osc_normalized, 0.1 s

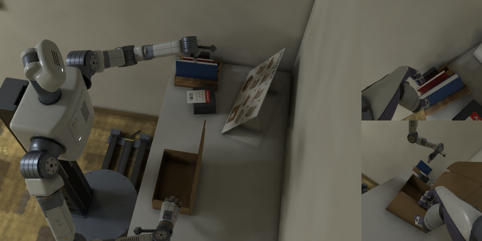R 472 -137 85, 0 43 -90, -1 90 43, 28, tips 15 26 124, 21 69 126, 4 70 125, -12 67 122, -28 69 109. L 458 592 226, 0 0 -100, 4 -100 0, 41, tips 15 -19 124, 24 -75 125, 6 -75 125, -10 -40 66, -22 -39 60. Camera 686 -720 1793, -13 51 -85, 98 20 -3

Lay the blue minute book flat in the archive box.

[0.000, 0.000, 0.000, 0.000, 0.000, 0.000, 0.49, 0.000, 0.000, 0.000, 0.000, 0.000, 0.000, 0.000, -0.006, 0.002, 0.000, 0.000, 0.000, 0.000, 0.000, 0.000, -0.001, 0.001, -0.044, 0.000, 0.000, 0.000, 0.15, 0.000, 0.000, 0.000, 0.000, 0.000, 0.000, 0.000, 0.000, 0.000, 0.000, 0.000, 0.000, 0.000, 0.000, 0.000]
